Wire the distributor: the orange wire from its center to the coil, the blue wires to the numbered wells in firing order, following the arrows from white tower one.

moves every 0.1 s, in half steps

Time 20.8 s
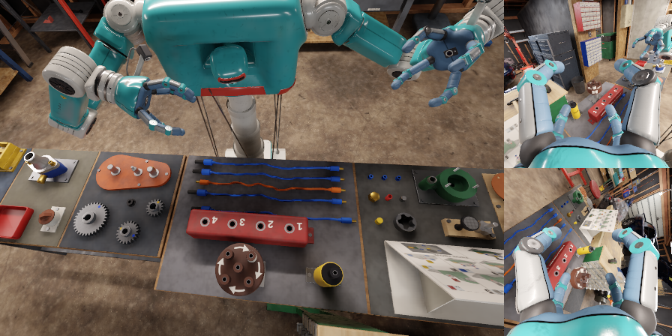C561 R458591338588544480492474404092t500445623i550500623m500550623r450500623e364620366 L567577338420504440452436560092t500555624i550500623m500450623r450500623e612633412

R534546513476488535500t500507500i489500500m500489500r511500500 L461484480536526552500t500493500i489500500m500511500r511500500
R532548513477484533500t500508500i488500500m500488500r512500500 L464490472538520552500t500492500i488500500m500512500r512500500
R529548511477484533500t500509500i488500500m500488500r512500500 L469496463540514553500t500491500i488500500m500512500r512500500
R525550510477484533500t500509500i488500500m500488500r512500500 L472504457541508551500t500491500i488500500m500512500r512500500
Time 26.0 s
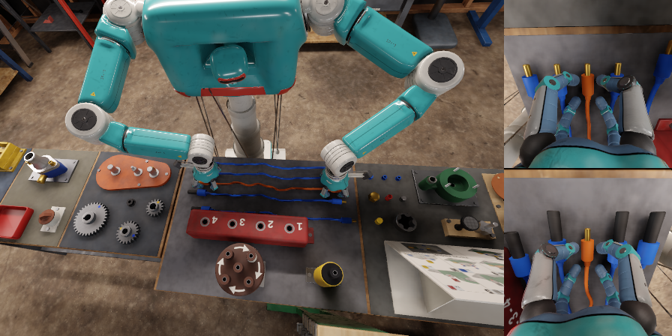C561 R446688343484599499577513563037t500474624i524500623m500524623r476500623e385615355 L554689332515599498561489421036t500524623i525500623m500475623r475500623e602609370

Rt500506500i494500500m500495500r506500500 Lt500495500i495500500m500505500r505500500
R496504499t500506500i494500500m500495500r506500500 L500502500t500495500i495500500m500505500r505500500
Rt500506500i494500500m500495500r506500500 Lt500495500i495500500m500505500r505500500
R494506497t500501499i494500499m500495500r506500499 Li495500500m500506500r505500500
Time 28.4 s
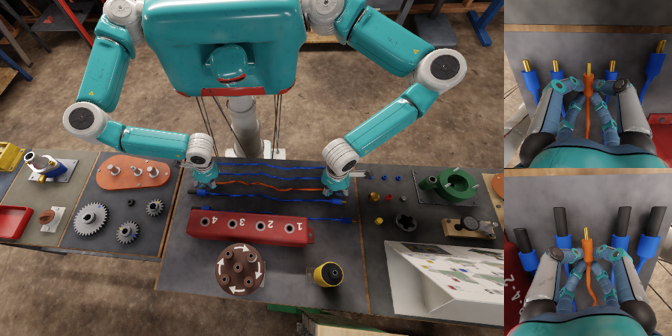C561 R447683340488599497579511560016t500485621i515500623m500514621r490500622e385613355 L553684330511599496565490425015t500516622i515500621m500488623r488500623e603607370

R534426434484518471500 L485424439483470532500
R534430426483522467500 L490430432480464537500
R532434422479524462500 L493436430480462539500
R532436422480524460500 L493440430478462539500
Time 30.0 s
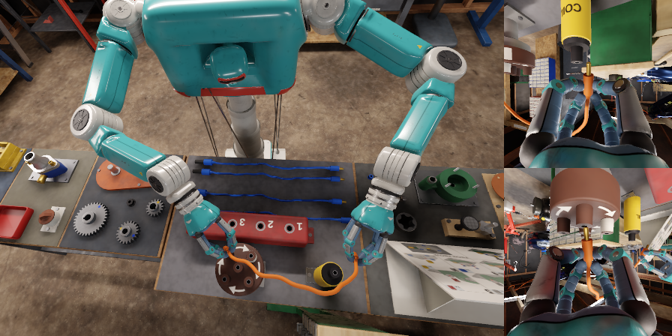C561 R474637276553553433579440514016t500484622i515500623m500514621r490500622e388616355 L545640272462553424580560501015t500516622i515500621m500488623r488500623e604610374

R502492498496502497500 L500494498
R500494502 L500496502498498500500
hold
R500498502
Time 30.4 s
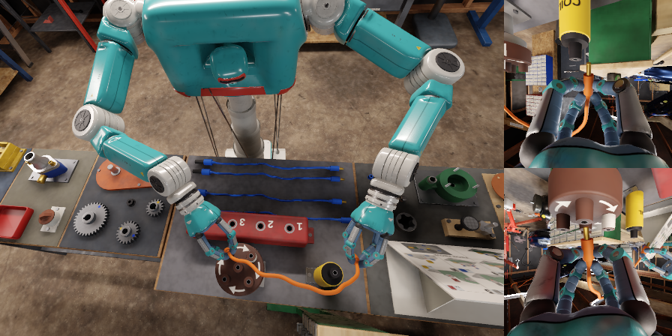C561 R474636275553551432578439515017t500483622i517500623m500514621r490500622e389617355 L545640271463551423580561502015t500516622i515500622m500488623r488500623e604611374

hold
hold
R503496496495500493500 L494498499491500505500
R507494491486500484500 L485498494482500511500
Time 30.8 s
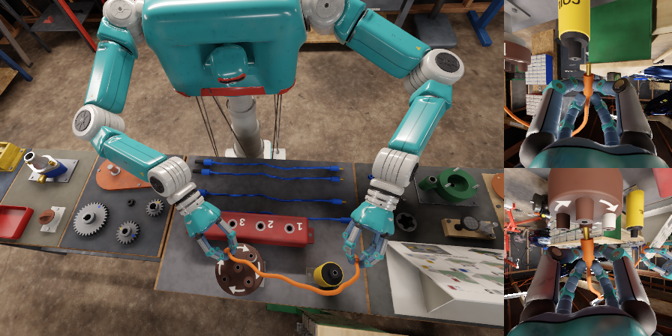C561 R474636275553549432577438515018t500483622i517500624m500514621r490500622e389618355 L545640271462549422579562501015t500516622i515500622m500488623r488500623e604612374

R513496484479502477500 L474500488473500516500
R516498476476504472500 L468502483467500519500
R514502476478502474500 L468506483469500517500
R511504481483502481500 L474508486478498513500t500493497i489500494m500514492r515500492
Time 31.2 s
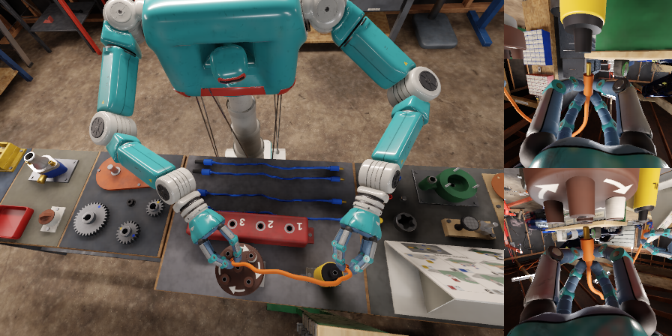C561 R477636269560528425565428525018t500483622i517500624m500514621r490500622e392628359 L538640267457526414570570486015t500516622i515500622m500488623r488500623e599627375

R507502491492502489500 L483506491487498506500
hold
L500498502
L499500504
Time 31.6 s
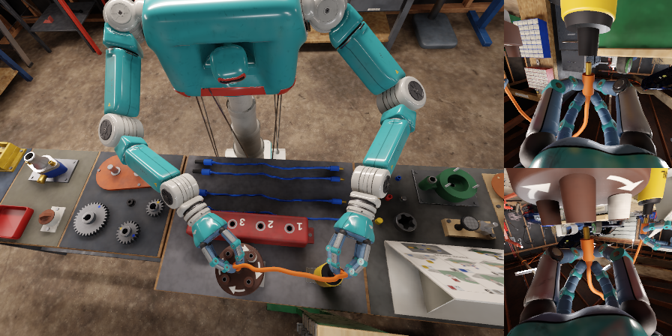C561 R478636268560522423562426527018t500483622i517500624m500514621r490500622e395631360 L536641266457520412569571483016t500517622i516500622m500488623r487500623e595632375

hold
L500500502
hold
Lt500491495i486500493m500516491r516500491
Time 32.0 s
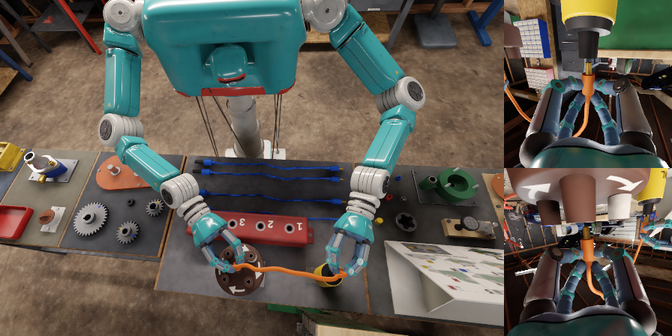C561 R478637268560522423562426527018t500483622i517500624m500514621r490500622e395631360 L536642266457520412569571483017t500518623i516500622m500488623r487500623e595633376

hold
Lt500490495i485500493r517500491
hold
hold
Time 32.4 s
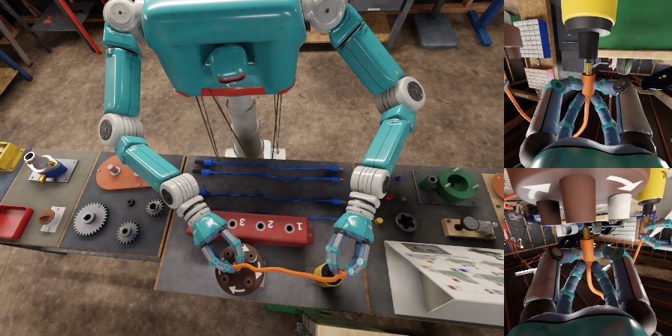C561 R478637268560522423562426527018t500483622i517500624m500514621r490500622e395631360 L536642266457520412569571483017t500518622i517500622m500488623r487500623e595633376

R499500504496502497500 L500498502496504501500m500517491
R497502504494504497500 L499500504493506503500
R497508504496504497500 L499506504495504503500
R500508502 L500510502
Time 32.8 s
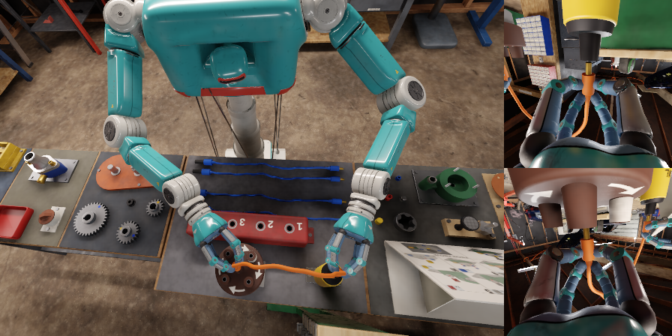C561 R478638268559519421561426527018t500483622i517500624m500514621r490500622e396634362 L536643266454517413567571479017t500518622i517500622m500488623r487500623e595633376

R502512502498492500500 L498512502500492500500
R500510502500484500500 L497510504500484500500
R498506500500488500500 L500510502502486500500
L500510500
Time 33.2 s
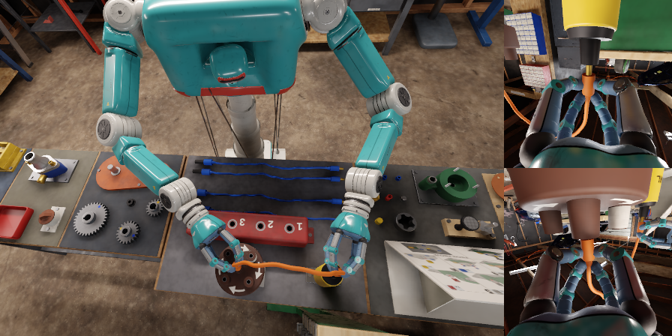C561 R478639268564518426559426533018t500483622i517500624m500514621r490500622e393631360 L536643266461516409568571483017t500518622i516500622m500488623r487500623e591640378

R500504500
hold
Rt500512495i478500489m500486493r517500490 L498508500502502498500t500488494i483500491m500519488r520500488
R504508501502508500500t500518490i470500480m500478486r525500482 L498504500502514498500t500482490i474500483m500528480r529500480
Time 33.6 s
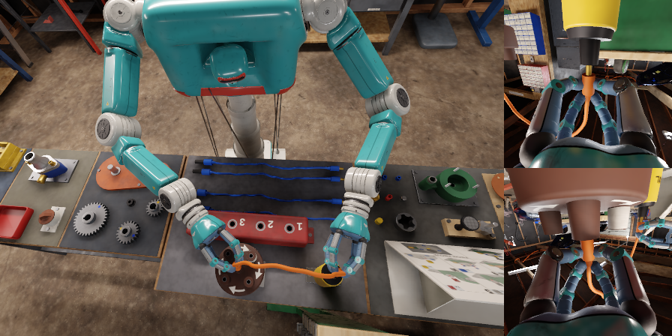C561 R478639268565518426558426533018t500483622i517500624m500514621r490500622e393630360 L536643266461516409568571483017t500518622i516500622m500488623r487500623e591640378

R504514501502516502500t500520488i468500477m500475483r528500479 L498498500500522500500t500480488i472500481m500530477r531500477
R506518501504502503500i467500477 L498500502500504500500i472500481
R504516501506482503500 L497502506502482500500
R502514502500490498500 L499506504502488502500
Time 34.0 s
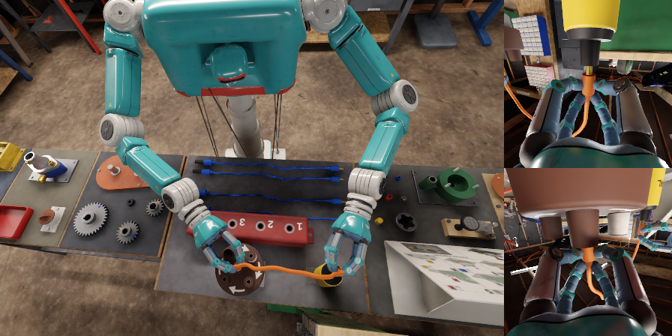C561 R478641268564520426560427532017t500484622i516500623m500514621r490500622e393630360 L536644266459516410568571482016t500518622i516500622m500488623r488500623e592639378

R501514504495510493500 L502506500502504502500
R503512507491520491500 L504506501502508500500
R503510507491520491500
R504510503497500495500
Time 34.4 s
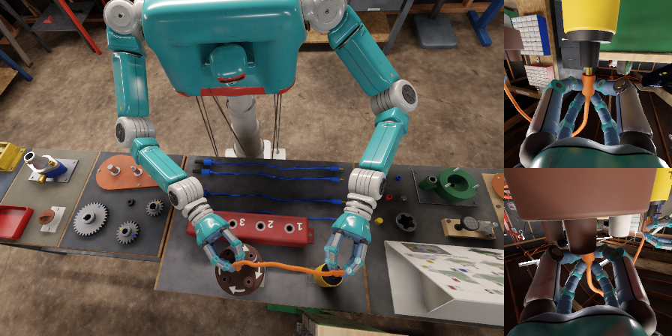C561 R477641269558511419559425531016t500484622i517500623m500514621r490500622e400642367 L536644266457516411567571480016t500517622i516500622m500488623r488500623e593637377

R504510501504474503500
R502510498507480505500
R502508500508504503500
R504508503506512501500
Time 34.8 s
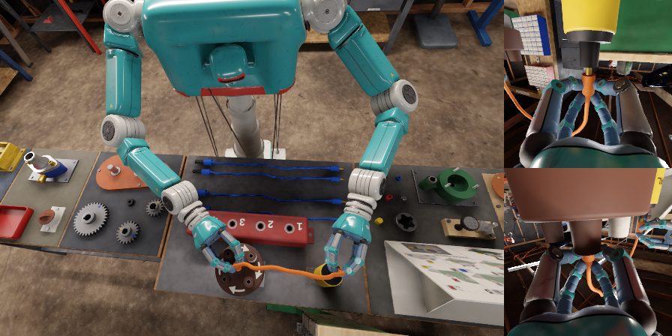C561 R478641268564514424558426534016t500484622i517500623m500514621r490500622e395635362 L536644266457516411567571480016t500517622i516500622m500488623r488500623e593637377

R502506500504508501500
hold
hold
R500500502 L498508500502506500500
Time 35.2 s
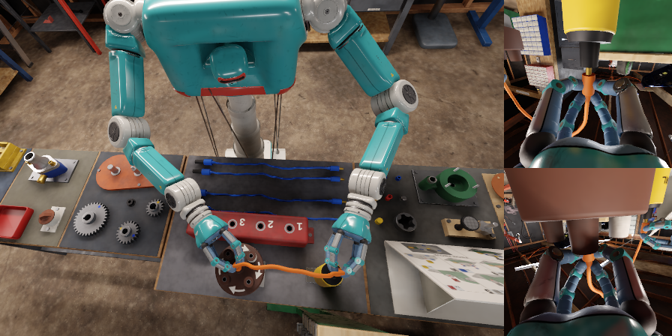C561 R478642268561515422559426531016t500484622i517500623m500513621r490500622e396637363 L536644266457516411567571480016t500517622i516500622m500488623r488500623e593637377

R500494502 L498514498
L494518499504492499500
R500494502 L494518501507480497500e449572518
L498516502500490500500e470544514
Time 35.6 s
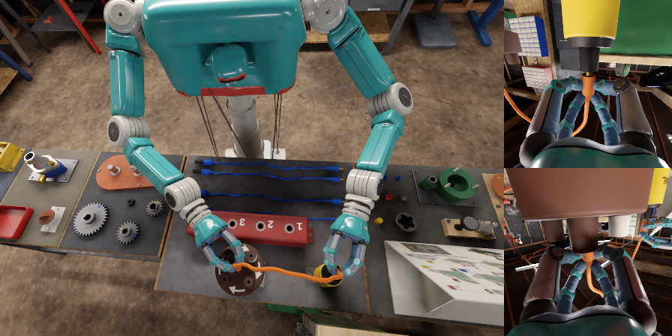C561 R477641268561516422559425531016t500484622i517500623m500513621r490500622e396637363 L536645266461517410569571484016t500517622i516500622m500488623r488500623e589641378

L500516502493510505500e510492502
L502516502489520506500
L502514502489518506500
L496512501497498504500
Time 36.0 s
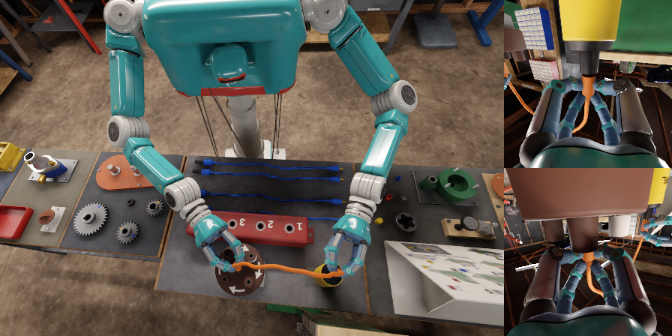C561 R477641268561516422559425531016t500484622i517500623m500513621r491500622e396637363 L536646266451508413564571471016t500517622i516500622m500488623r488500623e593636377

L492512501508474499500
L496512501510482498500
L498512500509504497500
L500512498504510499500
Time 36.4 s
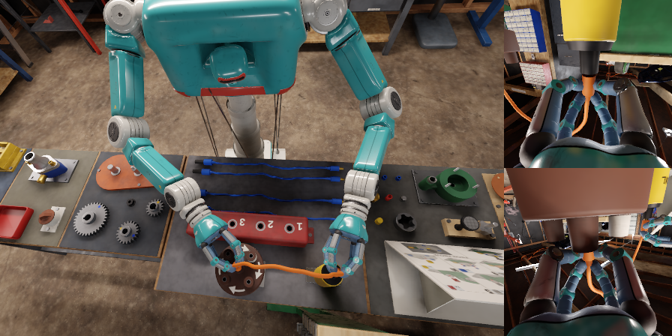C561 R477641268561516422559425531016t500484622i517500623m500513621r491500622e396637363 L536646266458512410567571479016t500517622i515500622m500488623r488500623e589643379

hold
hold
R500496500 L498516502499496504500
R500498500 L498522502495490509500
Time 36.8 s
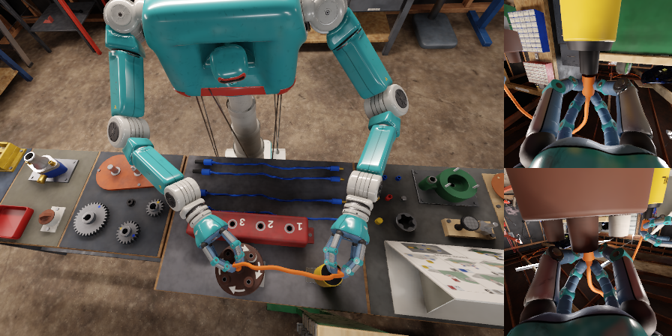C561 R477641268561516422559425531016t500484622i517500623m500513621r491500622e396637363 L536646266457511410566572477016t500517622i515500621m500488623r488500623e589643379

L498522502493488509500
L498522502493492505500
L496512499500504500500
L496510497513516496500
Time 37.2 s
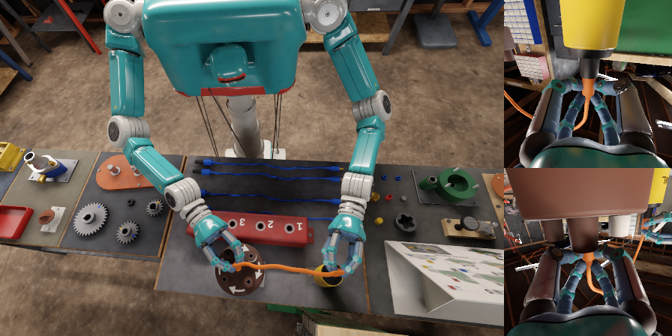C561 R477641268561516422559425531016t500484622i517500623m500513621r491500622e396637363 L536647266461505408564573476016t500517621i515500621m500488623r488500623e585649382

L497508495519518493500
R500498500 L495508493522516491500
L495508493522512489500
L493510493518508491500
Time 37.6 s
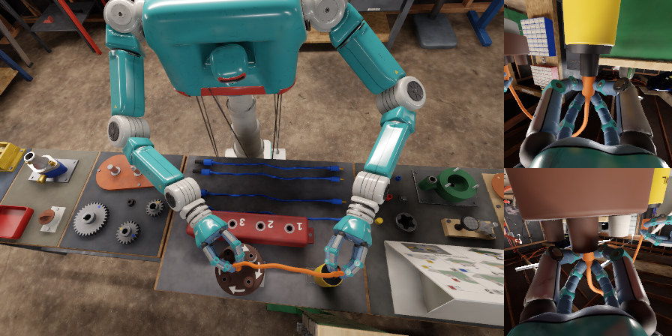C561 R477641268561516422559425531016t500484622i517500623m500513621r491500622e396637363 L536647266451519415566572479015t500517621i516500622m500488622r488500623e596630375

L492512497506496499500
L492514501493482505500
L496514501489484506500
L498514500493496505500
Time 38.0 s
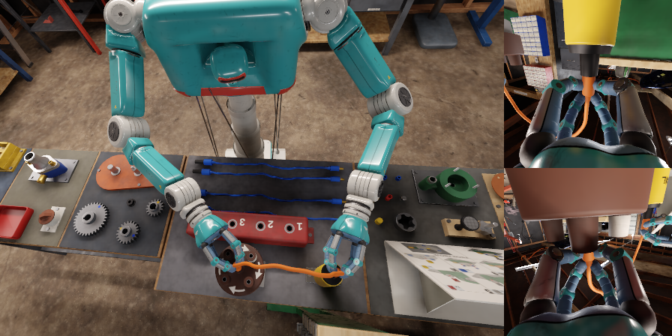C561 R477641268561516422559425531016t500484622i517500623m500513621r491500622e396637363 L536647266458515411567572481016t500517621i516500622m500488622r488500623e591640378

L498514498497504504500
hold
L498512498502500500500
hold
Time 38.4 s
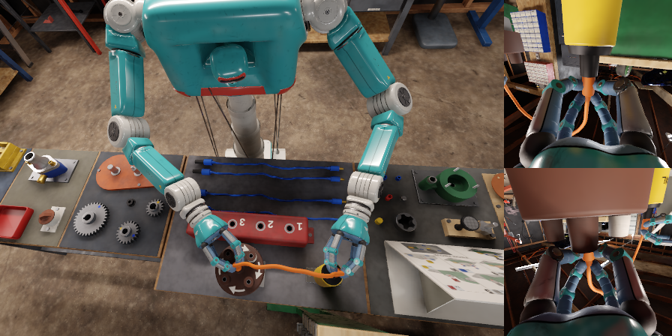C561 R477641268561516422559425531016t500484622i517500623m500513621r491500622e396637363 L536647266456513411565573478016t500517621i516500622m500488622r488500623e591640378

hold
L498506500
L500496502
L500494502
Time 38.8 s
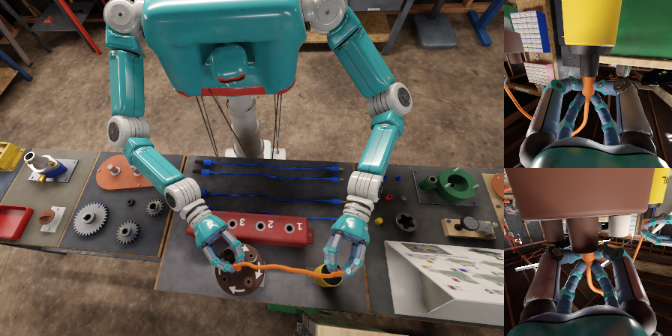C561 R478641268561516422559425531016t500484622i517500623m500513621r490500622e396637363 L536647266456514411565573479015t500517621i516500622m500488622r488500623e591640378

Rt500519489i468500478m500477484r527500480
Rt500517491i471500482m500480487r524500484
hold
Lm500529478
Rt500514493i475500485m500483490r519500487 Lt500483491i476500485m500525483r526500482
Rt500506497i488500493m500494496r506500495 Lt500492497i488500494m500510493r511500493
Rt500498500i500500498m500504501r493500500 L498498500t500501500i501500500m500495499r496500499
R500498502t500496501i503500499m500507502r489500501 Lt500503501i505500501m500491500r492500500
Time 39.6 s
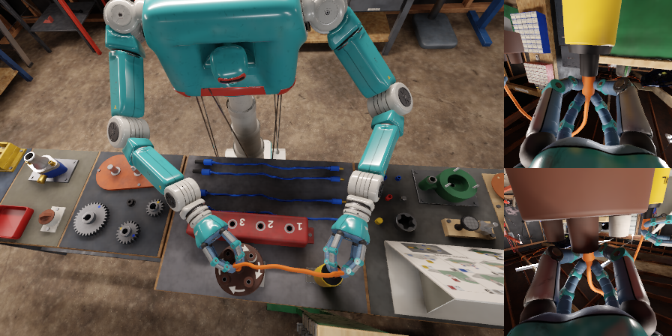C561 R477641268561516422559425531019t500483622i518500623m500515621r489500622e396637363 L536647266456514411565573479018t500518622i517500622m500487622r487500622e591640378

R495496509t500496502i503500500m500507503r489500502 L503496509t500503501i505500501m500491501r491500501
R487496520t500497501i502500500 L509496522t500502501i504500501m500492501
R467490541507500505500m500502501r497500501 L523490548509500495500t500501501m500497501r497500501
R449482565516498515500 L537480575518502489500i500500501
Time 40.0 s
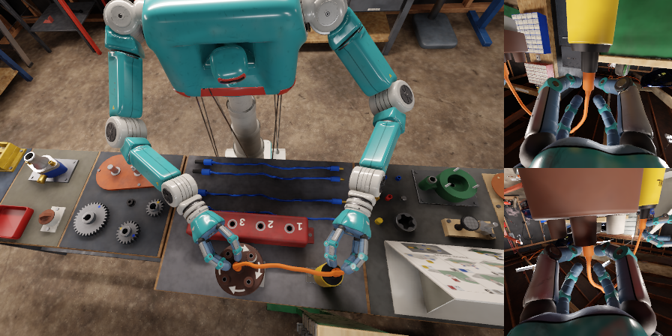C561 R474641272561519423560426529029t500478623i521500623m500521624r479500623e391638365 L538646271456517412566572481030t500521623i522500623m500478623r479500623e595639382

R445488581522492528500t500501500r501500500 L534484582524510477500i499500500m500501500r501500500
R451504581526486538500t500499500i502500500m500502500r499500500 L523498574528522466500t500501500i501500500m500499500r499500500
R458516576529480547500t500491500i509500500m500509500r491500500 L519508564531528456500t500506500i506500500m500494500r494500500
R464522573529476551500t500491500e452418482 L518512555530532452500i506500500
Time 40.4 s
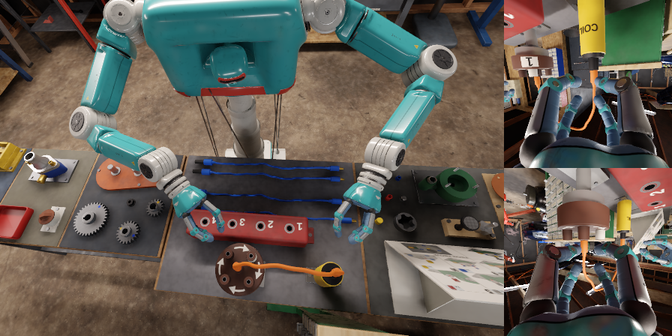C561 R463642290558548434576439523034t500476623i523500623m500523624r477500623e372626364 L544646287453544424580558484033t500523624i523500623m500477623r477500623e611614386

R467522570526474553500 L516514551527534454500m500496500
R471524568526474553500 L513514549527534454500
R472524566527474551500 L507516548527536454500
R474526565527474551500 L505516545527536454500
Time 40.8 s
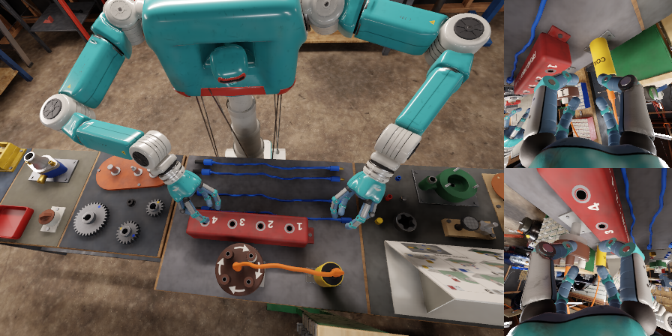C561 R457649305544579456590466529047t500470623i530500623m500530624r470500623e368611360 L547651299458574448590532472041t500528624i527500623m500473623r473500623e612596383

R474528563527474551500 L505516543527536454500
R476530565527474551500 L503518543525536453500
R474534565525474550500 L503524545525536453500
R476540565525476550500 L505526545525536453500
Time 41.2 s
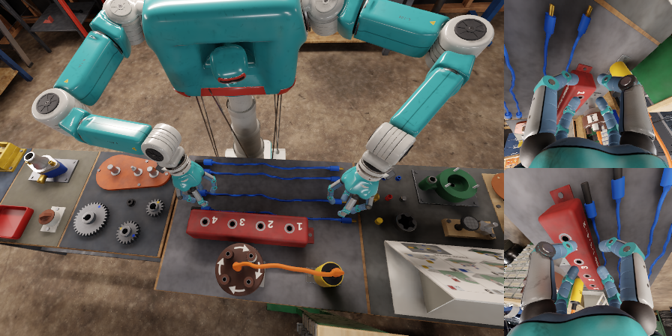C561 R450657320516597479590494543047t500470623i530500623m500530624r470500623e374604356 L549656309477593473587508451041t500528624i527500623m500473623r473500623e609594376

R476550561523478546500 L505530545525536453500
R479560555520480540500 L507538546525534453500
R486556540514486526500 L505548543523530459500
R493544521506492513500 L504556537519526467500
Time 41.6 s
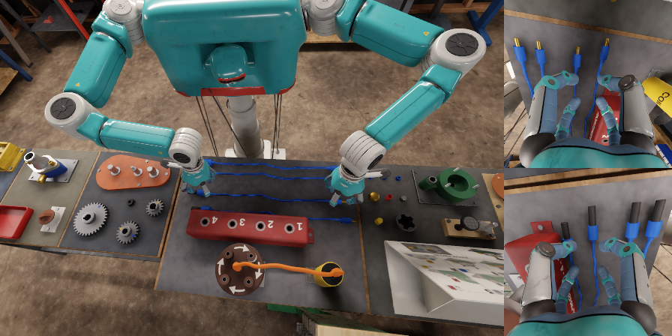C561 R445669331489599494582512556047t500470623i530500623m500530624r470500623e382606354 L551665318505600494572492431041t500528624i527500623m500473623r473500623e602596368

R498526510501498506500 L502548527514516478500
L500534514506508489500
R500498502500500500500 L499518506
hold
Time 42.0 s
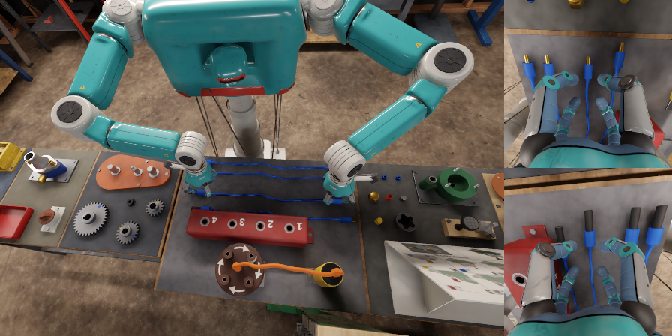C561 R445673332486599495581514557047t500470623i530500623m500530624r470500623e383608354 L552674322516599499564489424041t500528624i527500623m500473623r473500623e598600365

hold
R499512504500496500500 L504512503500502500500
R499528504500492498500 L506530503500504500500
R497546504500492498500 L506548503500504500500
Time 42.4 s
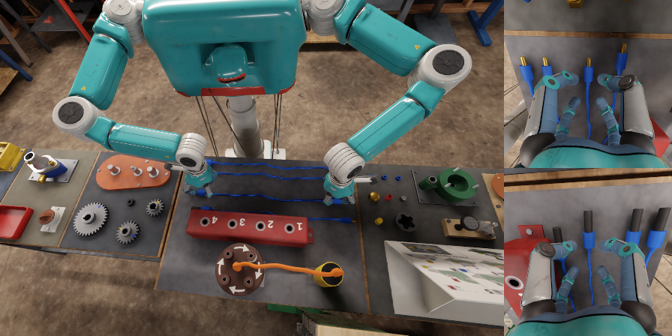C561 R445676332487599495579513560047t500470623i530500623m500530624r470500623e383609354 L552677322516599499563489423041t500528624i527500623m500473623r473500623e598602365

R497556504500494500500 L504556501500504500500
R498550502500496500500 L502548502
R500534500t500505500i496500500m500495500r505500500 L502534502t500494500i495500500m500504500r505500500
R500518500t500506500i495500500m500494500r506500500 L500518502i494500500m500505500r506500500
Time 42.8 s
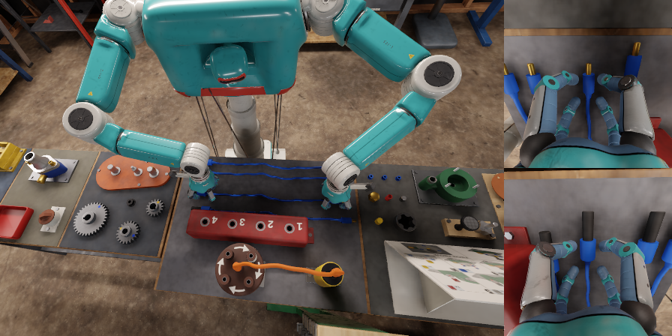C561 R444687332487599495577513562045t500471623i530500623m500529624r470500623e384615355 L553688322516599499562489422039t500526624i527500623m500474623r473500624e597608365

R500508502i495500500m500494500 L500508502t500494500m500505500r506500500
Rt500506500i495500500m500494500r506500500 Lt500494500i494500500m500505500r506500500
R498504500t500506500i495500500m500494500r506500500 L500500500t500494500i494500500m500505500r506500500
Rt500506500i495500500m500494500r506500500 Lt500494500i494500500m500505500r506500500
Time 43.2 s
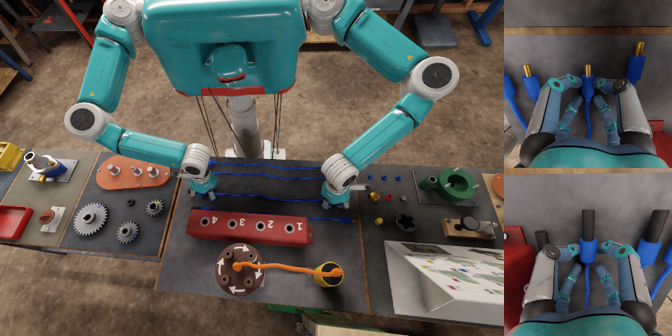C561 R445688333488599495577512562034t500477624i524500623m500525624r477500624e384616356 L553689322515599498562489422026t500519624i520500624m500480623r480500624e597608365

Rt500500499i499500500m500494500r506500500 L500502502t500499499i499500499m500505500r507500499
R494506497m500493499r506500499 Lm500505500r507500499
Rm500493499r506500499 L500502502m500505500r502500500
R494506497r506500500 Lt500498499i498500499m500502499r501500499
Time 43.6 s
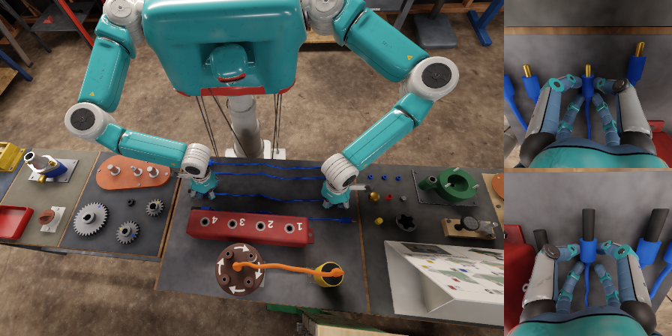C561 R445688333489599495577512562034t500477623i524500624m500524624r484500623e384616356 L553689322515599498562489422022t500519624i520500623m500484624r484500624e597608365

Rr505500500 Lt500493498i491500497m500507497r507500497
Rm500493499r505500500 Lt500489495i485500493m500512493r513500493
Rr506500499 Lt500487494i482500491m500516491r518500490
Rr501500499 Li483500492r517500491
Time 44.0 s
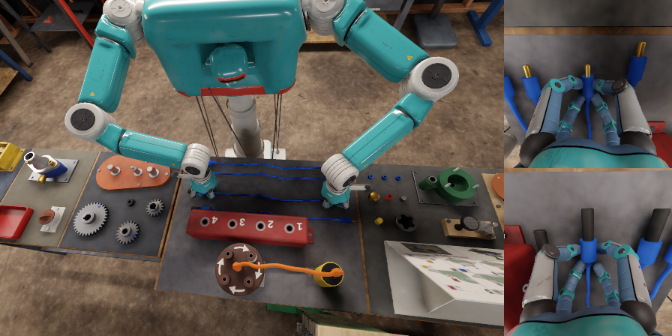C561 R445688332489599495577512562030t500477623i524500624m500521623r488500624e384616356 L553689322515599499562489422017t500516623i517500622m500486622r486500622e597609365

R494502499m500495500 Li485500493r516500492
R494498499m500495500 Lt500493497i490500496m500510496r511500495
Rm500495500 Lt500494497i491500496m500509496r510500495
Rm500494500
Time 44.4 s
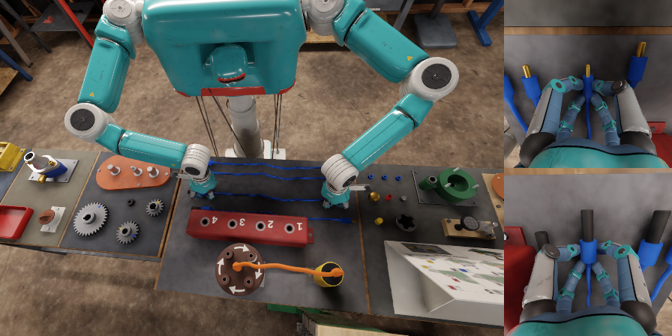C561 R444688332488599495578512562026t500477623i524500623m500516623r487500623e384616356 L553689322516599499562489422015t500515622i516500622m500486622r487500622e597609365

Rm500495500
Rm500494500
Rt500501500i496500499m500496498r503500499
Rt500506498i490500496m500490494r510500495
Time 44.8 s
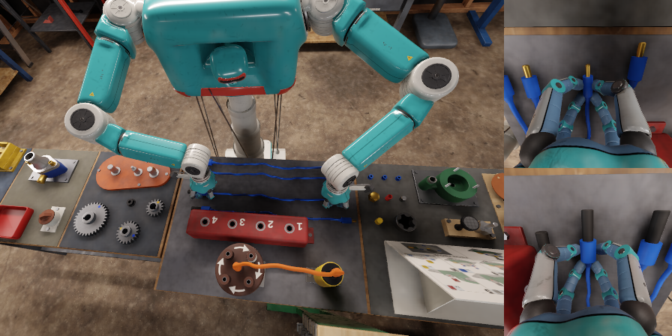C561 R444688332488599495578513562024t500477623i523500623m500514624r487500623e384616356 L553689322515599499562489422016t500515622i516500622m500486622r487500622e597609365

Rt500511496i484500493m500484491r516500492
R500494500t500511495i483500492m500483490r517500490 L496492499
R504488501r516500491 L492482499498498502500
R512472500499500494500t500509496m500484491 L473460490493490509500e499480494
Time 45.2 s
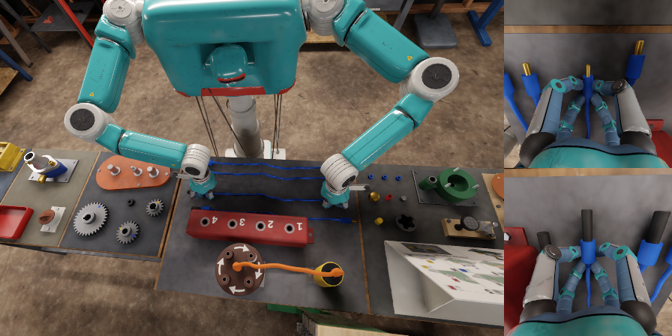C561 R444687332487599495578513562018t500481622i519500622m500512622r490500622e384615355 L552688322515599498562489423016t500515622i516500622m500486622r487500622e597608365

R522456499498500488500 L451436478487478518500
R527448498499502482500i486500494 L436426470482470528500
R531448499498502475500 L433430465479466531500
R533450497498502471500 L431436463479462533500
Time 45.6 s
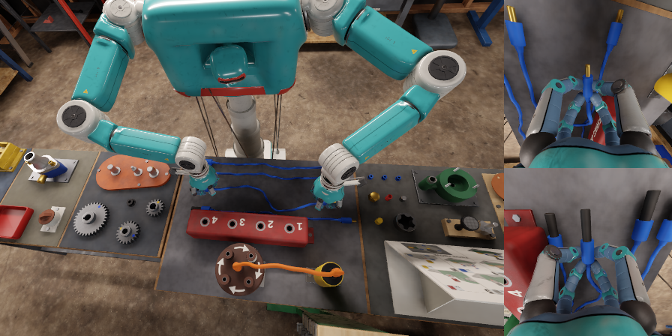C561 R450677331501600493579504561017t500481621i518500621m500512622r490500622e381612355 L540674315499599487578493438016t500515622i516500622m500486622r487500622e597604364

R533456497497502469500 L431440463478460535500
R531460497497502469500 L433442463476460535500
R531460499497502469500 L435444464476460535500
R531460499497502469500 L434448466476460537500
